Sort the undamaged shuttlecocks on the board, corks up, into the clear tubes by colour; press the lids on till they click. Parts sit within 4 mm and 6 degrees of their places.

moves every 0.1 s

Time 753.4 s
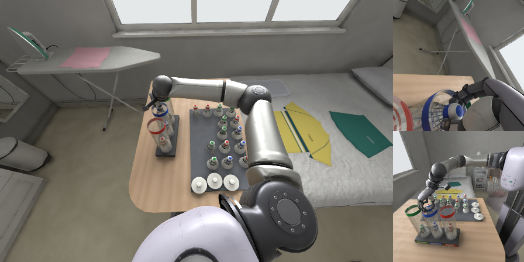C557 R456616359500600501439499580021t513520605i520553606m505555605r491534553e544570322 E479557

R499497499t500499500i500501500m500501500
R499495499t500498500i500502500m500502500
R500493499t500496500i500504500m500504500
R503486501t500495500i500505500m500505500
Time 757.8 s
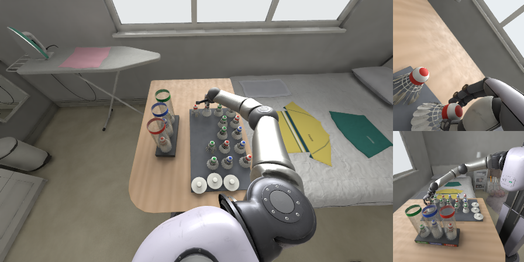C557 R518656400500600500491500600021t513519605i520552606m505553605r491534555e556587317 E479557

R482444465500489500500
R479441460500487500500
R476441458500487500500
R474442456500486500500
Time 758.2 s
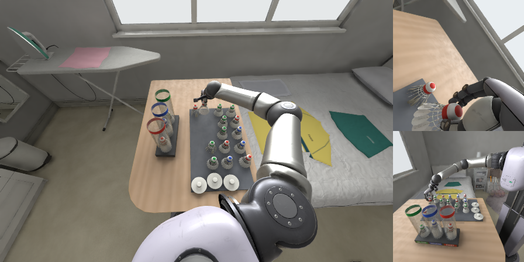C557 R511638389500600500478500598021t513519605i520552606m505553605r491534553e568579314 E479557

R473444455499486500500
R471445454499486500500e516485491
R469447454499487500500e512485494
R467448454500487500500e507487496
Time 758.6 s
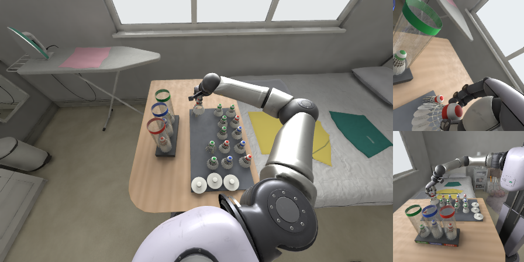C557 R504623377500600500466500594021t513519605i520552606m505553605r491534553e574573312 E479557

R466450454500487500500
R463452453500486500500
R461455453499486500500
R458458453499486500500
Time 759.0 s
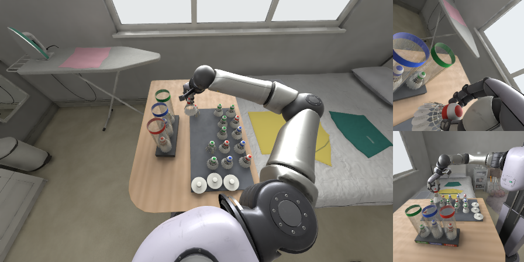C557 R491607361500600500451500587021t513519605i520552606m505553605r491534553e573568312 E479557

R455461454500486500500
R451465454500487500500
R447471455500487500500e468486514
R444478456500487499500e462487515
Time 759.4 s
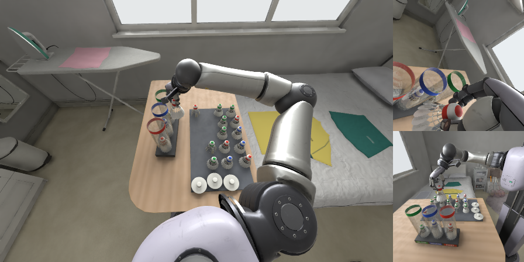C557 R476596347500600500439500579021t513519605i520552606m505553605r491534553e566563315 E479557

R442487460500488500500e456490515
R444494465500489500500e455492513
R452501473e460498511
R464505480e469498507
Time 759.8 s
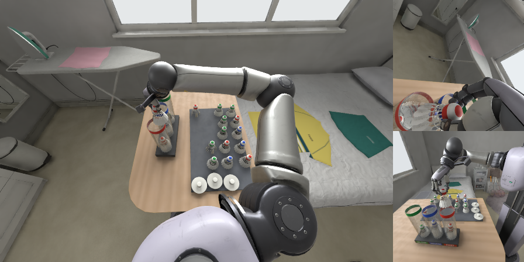C557 R460594337500600500431500572021t513519605i520552606m505553605r491534553e553560319 E479557

R478507487e481501504
R489508493e491502502
R496506497e496503501
hold
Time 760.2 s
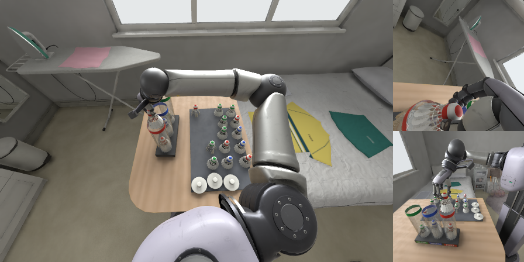C557 R456597335500600500430500572021t513519605i520552606m505553605r491534553e548560320 E479557

hold
hold
hold
R498501499
R497503499
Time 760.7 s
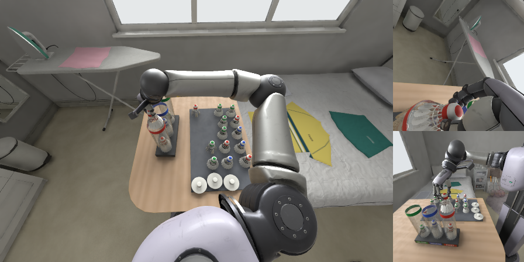C557 R456597335500600500430500572021t513519605i520552606m505553605r491534553e548560321 E479557

R497505499
R498505499
R499506499
R500507499
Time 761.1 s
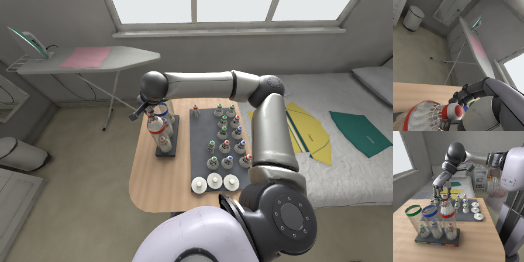C557 R455599335500600500430500572021t513519605i520552606m505553605r491534553e548561321 E479557

R500510499
R500515499
R499525499
R499535499499500500500
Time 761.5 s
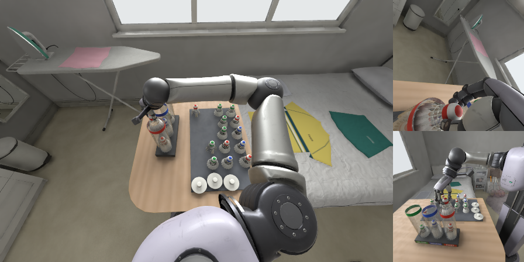C557 R456604335500600500430500572021t513519605i520552606m505553605r491534553e548563321 E479557

R499538499
R500536499e501518501
R500525499e499516501
hold
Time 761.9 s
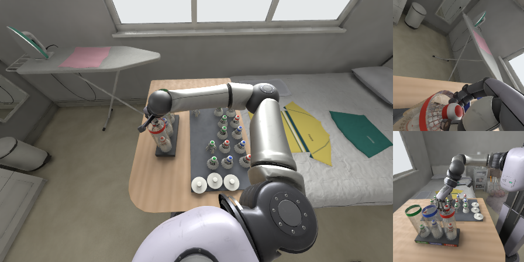C557 R456615335500600499430501572021t513519605i520552606m505553605r491534553e548568321 E479557

hold
hold
hold
hold
R499499499t501502500i500499500m500499500
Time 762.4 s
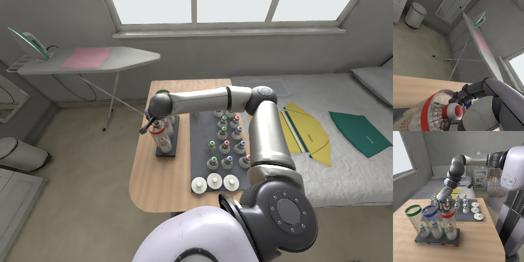C557 R456617335500600499430501572021t513519605i520552606m505553605r491534553e548570321 E479557

R499498499t500501500i500499500m500499500
R499496499t500498500i500502500m500502500
R500492499t500497500i500503500m500503500
R506485500t500496500i500505500m500505500
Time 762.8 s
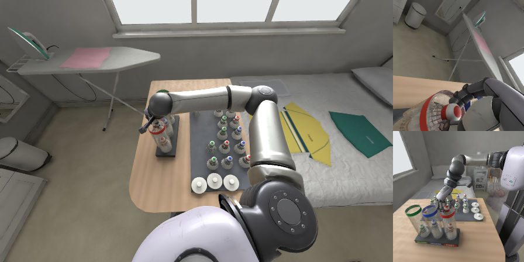C557 R456615335500600499430501572026t513517605i521554606m506555605r491534553e548570321 E479557

R515480501500499500500t500493500i500511500m500510500r500500501
R533482502500498500500t500489500i500516500m500515500
R551489501500496500500t500493500r500500502
R564502498501494500500
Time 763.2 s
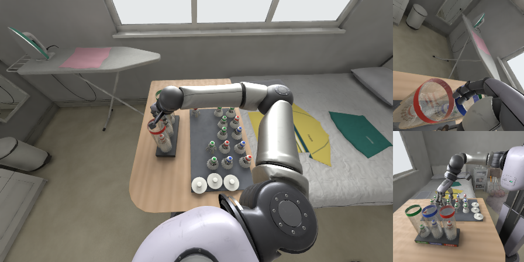C557 R466611336500600499428500570049t513508605i521570606m506570606r491534555e557567319 E479557

R570514493501493500500e570511468
R569524487500493500500
R566532482500493499500
R562537479500493499500
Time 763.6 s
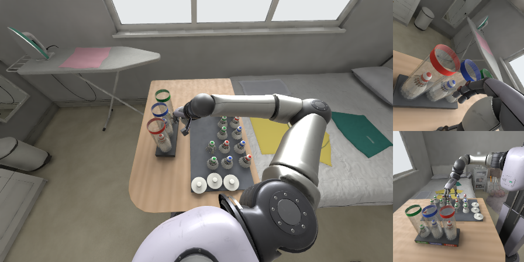C557 R488618332500600500423500564051t513507605i521571606m506571606r491534555e578570309 E479557

R559541476500493499500
R557544473500493500500
R554546471500493500500
R551548469500493500500
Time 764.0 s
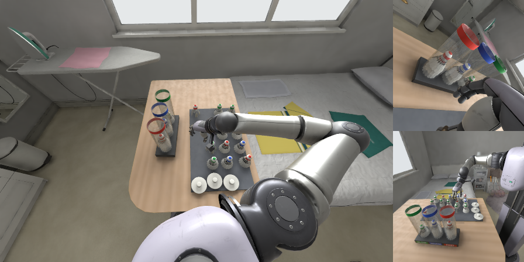C557 R506631325500600500419500558051t513507605i521571606m506571606r491534555e594573292 E479557

R548550468500493499500
R543550468500493499500
R538548469500494499500
R529541474
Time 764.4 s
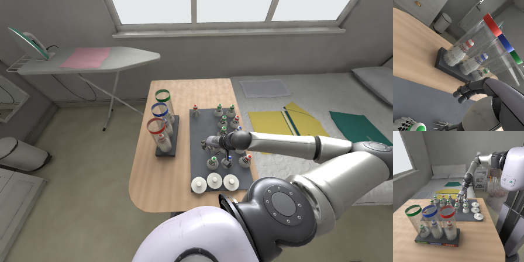C557 R519647315500600500415500552051t513507605i521571606m506571606r491534555e602574278 E479557

R520533481499497500500
R511521488
hold
R501504498500500500500
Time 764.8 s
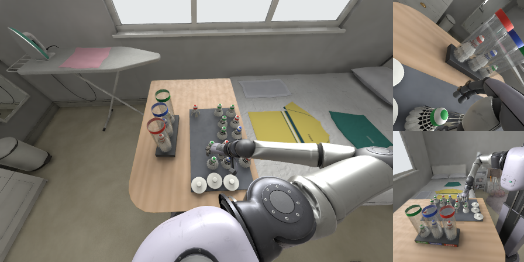C557 R524654311500600500414500550051t513507605i521571606m506571606r491534555e603573274 E479557

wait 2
R499500500
hold
R499502500t500503500i499497500m500496500
R499510500t500504500m500495500
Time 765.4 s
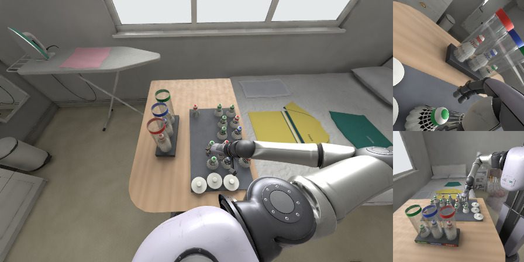C557 R524654311500600500414500550050t513508605i520571606m506571606r491534555e603573274 E479557

R499519499i499497500m500495500
R498524500t500504500i500496500m500495500
R499524500t500503500i500495500m500494500
R499517500t500504500m500494500
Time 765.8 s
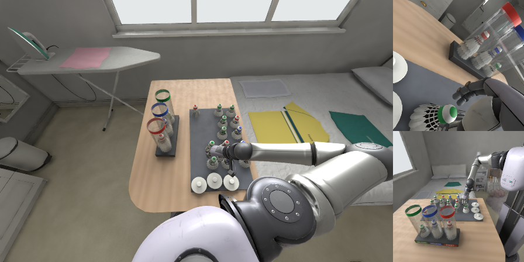C557 R524660311500600500414500550040t513512605i520566606m506564606r491534555e602575278 E479557

Rt500504500i500494500m500494500
R499504499t500504500i500493500m500494500
Rt500505500i500493500m500494500
Rt500505500i500493500m500494500
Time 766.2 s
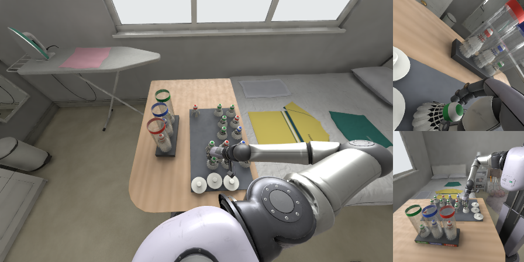C557 R523663311500600500414500550028t513516605i520559606m506557606r491534555e601576280 E479557

Rt500506500i500493500m500494500
Rt500506500i500493500m500494500
R499498500t500501499i500493499m500499499
R498489502t500504499i500497499m500497499
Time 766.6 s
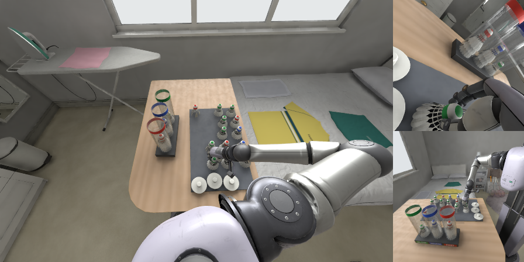C557 R523663311500600500414500550021t513519605i520552606m506553606r491534555e601576280 E479557

R496478504500501500500t500505499r500500499
R491462509500503500500
R484451515500505500500r500500498
R478444522500507500500
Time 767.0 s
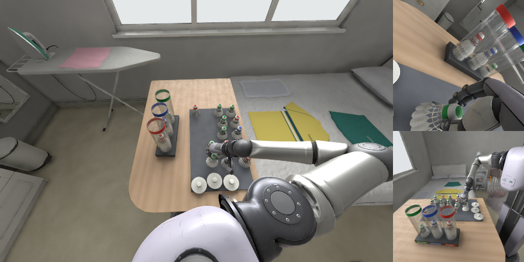C557 R521654314500600500415500553021t513519605i520552606m506553606r491534554e602574277 E479557

R473442527500508499500
R470443531500508500500
R467444533500508500500
R465446535500508500500
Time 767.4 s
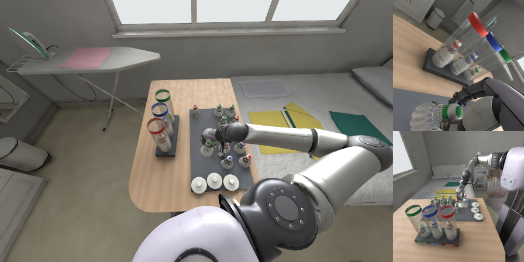C557 R513636323500600500420500560021t513519605i520552606m506553606r491534553e599574283 E479557

R464447536500508500500
R463449538500509500500e471492544
R462451539500509500500e467490543
R461453540500509500500e463490542
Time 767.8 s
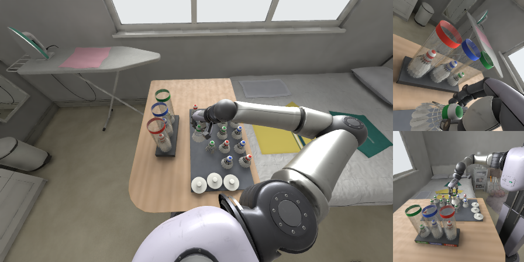C557 R502620335500600500426501567021t513519605i520552606m506553606r491534553e591571297 E479557

R460454540500508500500
R459455541501508500500
R458457542501508500500
R457459543501508500500
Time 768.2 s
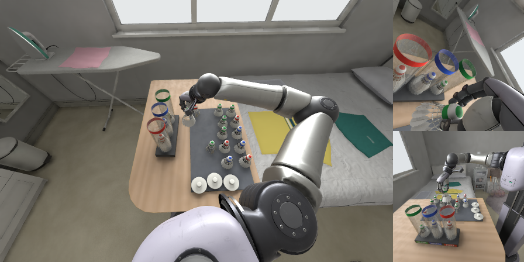C557 R490606348500600499432501573021t513519605i520552606m506553606r491534553e577566309 E479557

R456461544500508500500
R455464545501509500500e444484525
R455467546501509500500e440486522
R454473547501509500500
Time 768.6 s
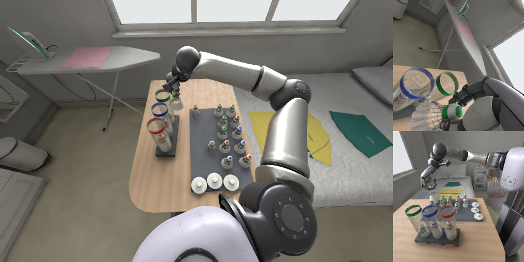C557 R476595362501600499439501579021t513519605i520552606m506553606r491534553e560560317 E479557

R453479548501508500500
R454492547501507501500
R458504543501506501500
R468514533
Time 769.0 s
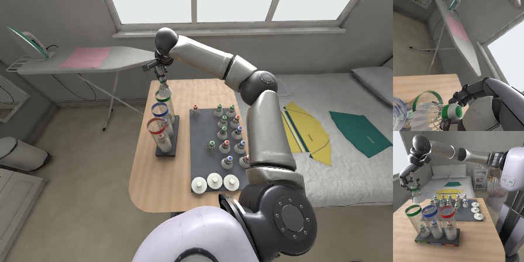C557 R462591377500600499446501584021t513519605i520552606m506553606r491534553e540558321 E479557

R479518522501503500500
R489518512
R495514505
R498509501
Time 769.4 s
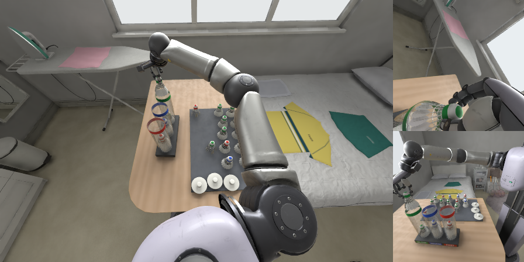C557 R457596383500600499448501585021t513519605i520552606m506553606r491534553e531560321 E479557

hold
hold
hold
hold
R501499500
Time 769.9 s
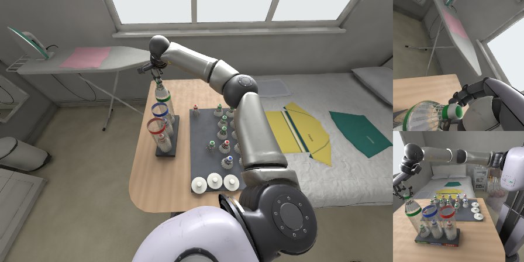C557 R456597383500600500448500585021t513519605i520552606m506553606r491534553e531561321 E479557

R501499502
R501500502
R500502501
R500504499
